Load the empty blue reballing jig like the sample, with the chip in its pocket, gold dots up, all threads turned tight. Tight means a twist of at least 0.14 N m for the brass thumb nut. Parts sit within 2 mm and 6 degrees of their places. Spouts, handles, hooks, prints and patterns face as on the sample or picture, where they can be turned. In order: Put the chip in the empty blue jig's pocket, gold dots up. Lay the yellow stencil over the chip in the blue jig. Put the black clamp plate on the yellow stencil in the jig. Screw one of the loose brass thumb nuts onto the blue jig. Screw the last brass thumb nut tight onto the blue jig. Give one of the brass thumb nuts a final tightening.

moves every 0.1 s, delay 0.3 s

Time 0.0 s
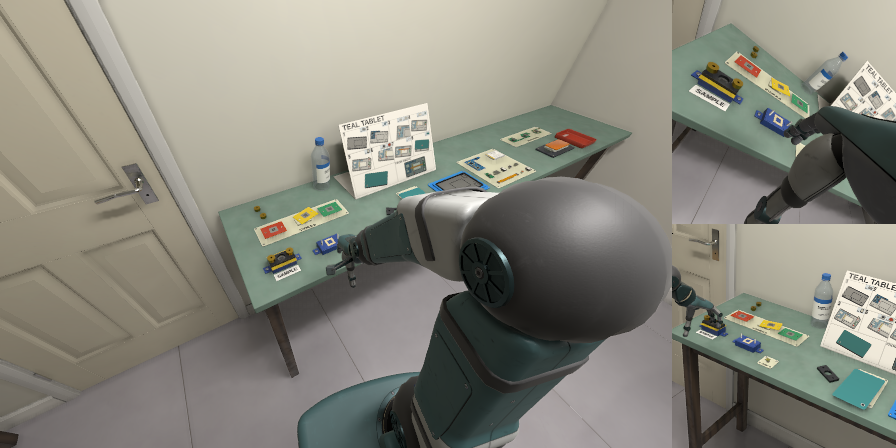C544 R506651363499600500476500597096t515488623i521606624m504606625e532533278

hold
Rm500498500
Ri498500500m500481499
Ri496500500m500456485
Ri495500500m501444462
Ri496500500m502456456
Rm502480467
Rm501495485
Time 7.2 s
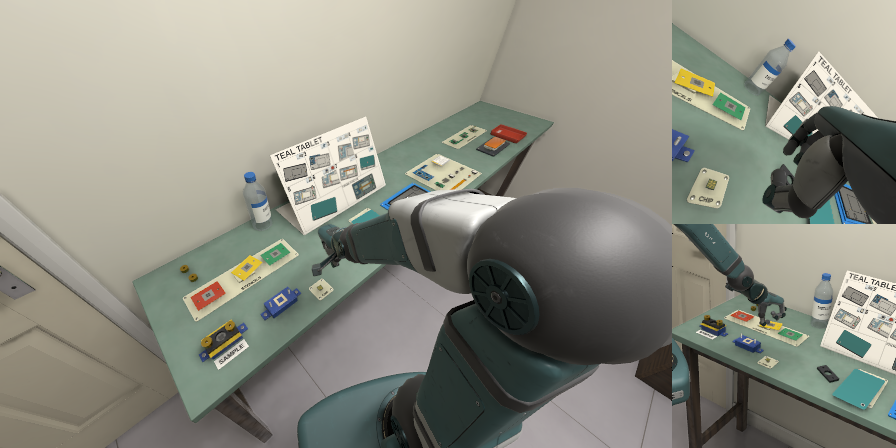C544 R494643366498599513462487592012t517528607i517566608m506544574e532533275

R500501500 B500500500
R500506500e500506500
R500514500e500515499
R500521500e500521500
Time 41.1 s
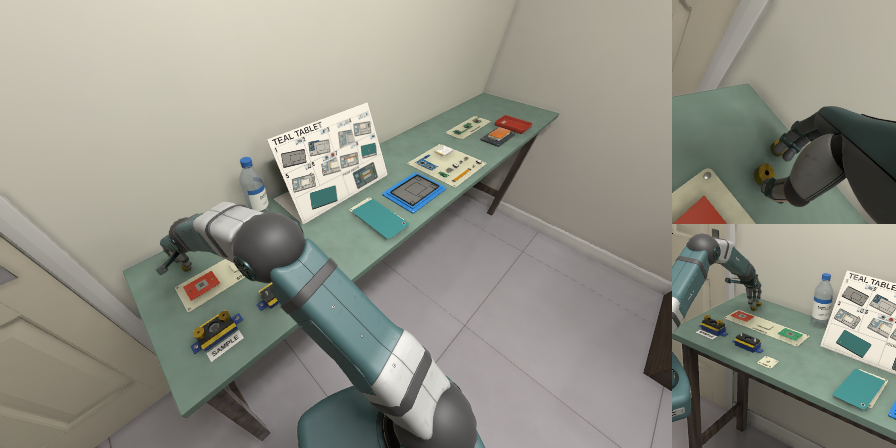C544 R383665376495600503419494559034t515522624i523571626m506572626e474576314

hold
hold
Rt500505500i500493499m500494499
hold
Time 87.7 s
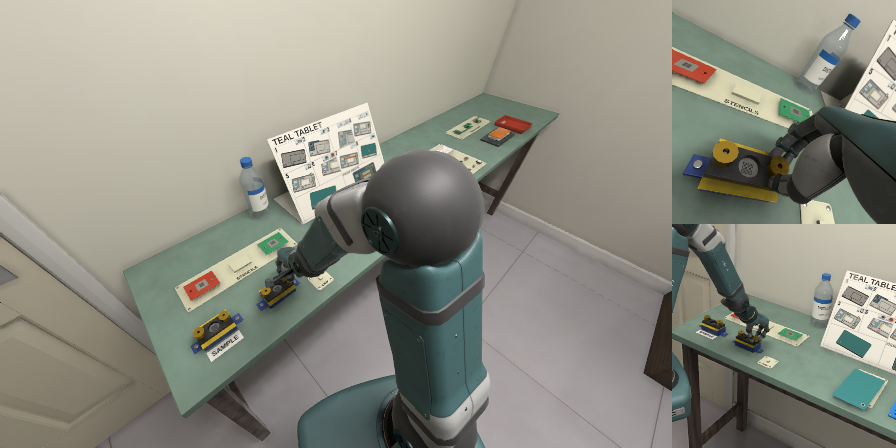C544 R463660359479598494467498594015t509530623i525560625m507562625e517538295

Rt515532486i496486494m501483492
Rt512525491i498489495m501487494
Rt503509498i500496499m500496499
Rt499499500i501501500m499501500
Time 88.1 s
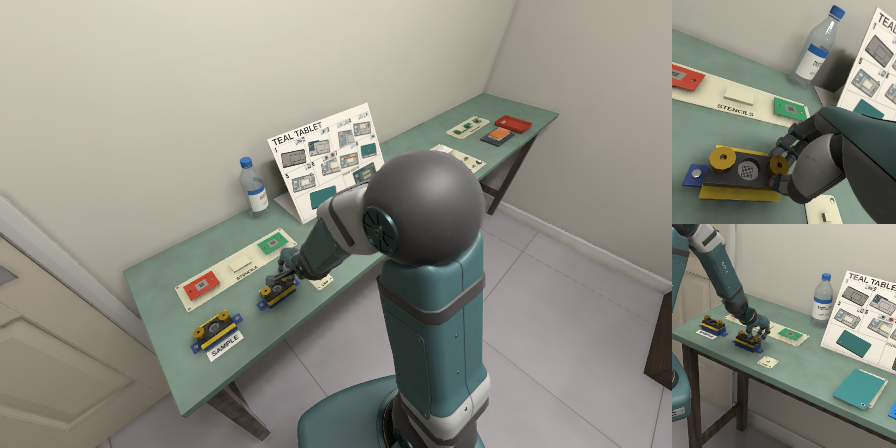C544 R464660359475597494471498596015t509531623i524562625m504560624e517538295

Rt499497500i500503500m499503500
Rt500495500i500505500m499505500
Rt503484500i500517500m500518500
Rt506477500i500521500m501523500
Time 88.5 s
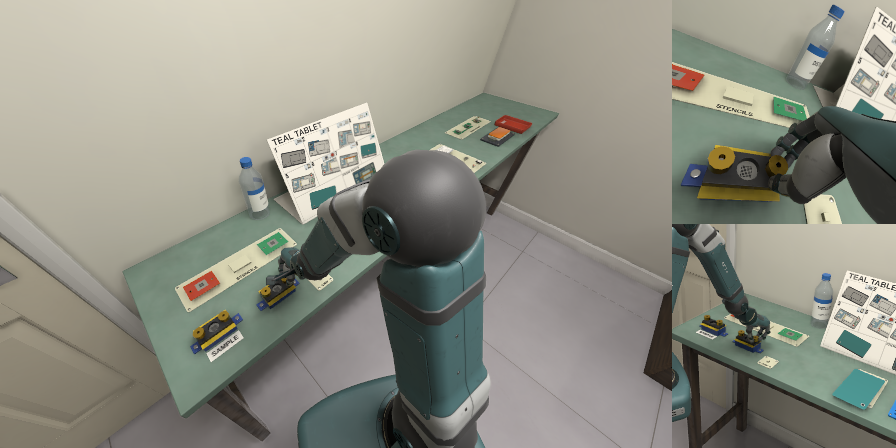C544 R464660360475597494472498596018t509529623i525563625m505562625e517538295

Rt505483501i499517500m502518500
hold
Rt502499500
hold
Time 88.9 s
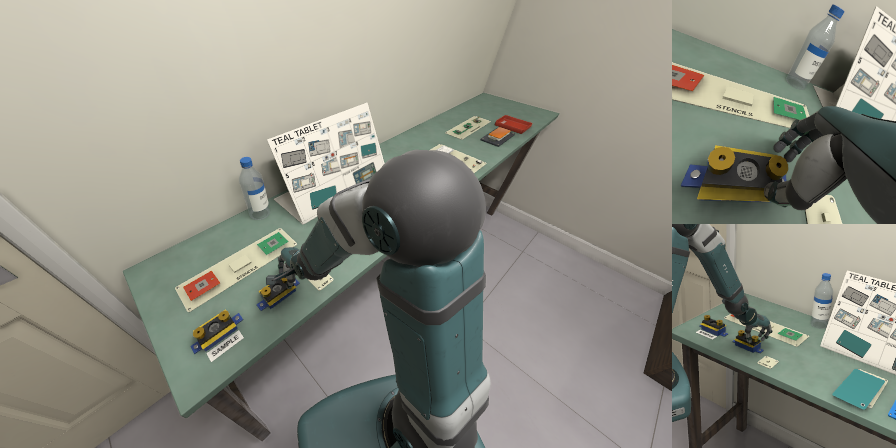C544 R464660360475597494472498596053t512512624i525580625m505581625e517538295

R500499500t501501500
R500496500
R500487500503499500500
R502478500506497501500
R506470501509496500500
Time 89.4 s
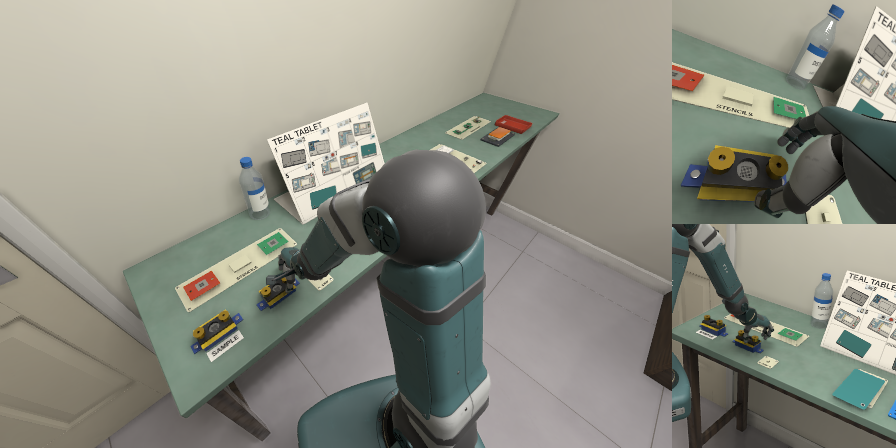C544 R464660360475597494472498596062t515508624i524585625m506585625e517538294

R510465504510496499500
R518464510513496497500
R526466515515496495500
R530468517516497494500
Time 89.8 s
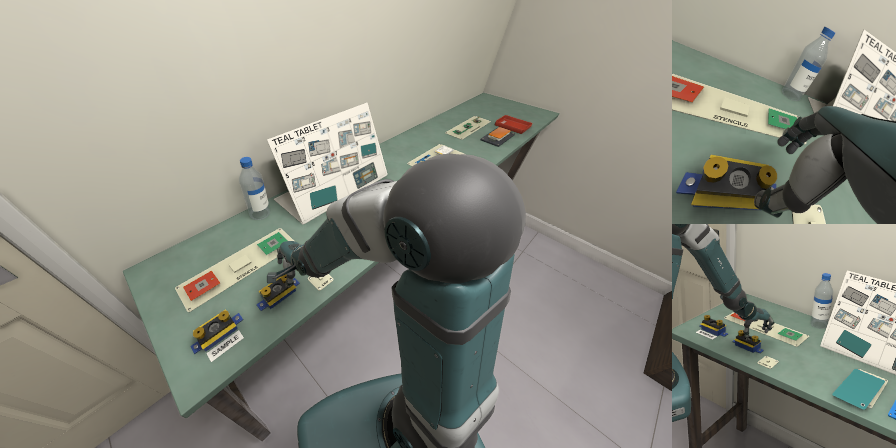C544 R465650360475597503467489594062t515508624i524585625m506585625e524535285

R530470517515498494500
R527474515513499494500
R521480512511500495500
R512489507507500497500
